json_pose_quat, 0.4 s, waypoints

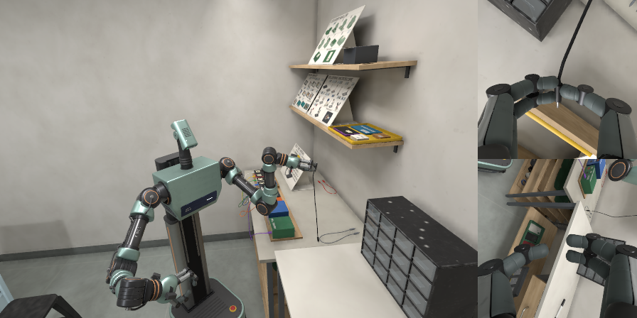R 507 -303 1069, -1 81 -58, -1 58 81, 21, tips 0 -20 129, 12 19 130, -12 18 131. L 566 404 1297, 74 59 -32, -65 51 -56, 3, tips 0 12 130, 12 -7 130, -12 -9 131. Base. Camera 1148 -598 1800, -70 62 -35, 68 73 -8
{"right": {"position": [0.507, -0.303, 1.069], "rotation": [0.000, -0.008, 0.890, 0.456], "gripper": 0.021, "thumb": [0.000, -0.020, 0.129], "index": [0.012, 0.019, 0.130], "middle": [-0.012, 0.018, 0.131]}, "left": {"position": [0.566, 0.404, 1.297], "rotation": [0.581, -0.495, 0.646, 0.011], "gripper": 0.003, "thumb": [0.000, 0.012, 0.130], "index": [0.012, -0.007, 0.130], "middle": [-0.012, -0.009, 0.131]}, "base": [0.000, 0.000, 0.000]}

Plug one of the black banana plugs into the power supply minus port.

{"right": {"index": [0.012, 0.019, 0.131]}, "left": {"position": [0.557, 0.392, 1.322], "rotation": [0.601, -0.458, 0.654, 0.044], "gripper": 0.000, "thumb": [0.000, 0.001, 0.122], "index": [0.012, 0.000, 0.126], "middle": [-0.012, 0.001, 0.126]}}
